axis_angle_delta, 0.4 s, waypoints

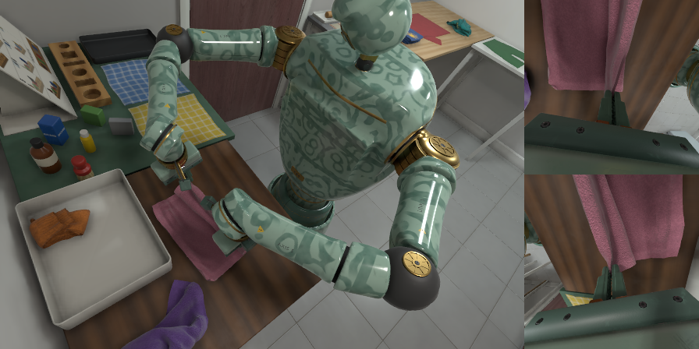R 485 -137 71, -29 -3 -96, 96 3 -29, 4. L 468 95 74, -25 -3 -97, -97 -5 25, 3. Base. Camera 714 263 716, -51 -37 -78, -76 62 21

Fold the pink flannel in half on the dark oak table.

right position: 7.5 0.2 -2.9; rotation: -0.01 1.00 -0.01 9.3; gripper: 0.0
left position: 7.8 0.0 -3.0; rotation: -0.05 1.00 0.01 9.5; gripper: 0.0
base: 0.0 0.0 0.0
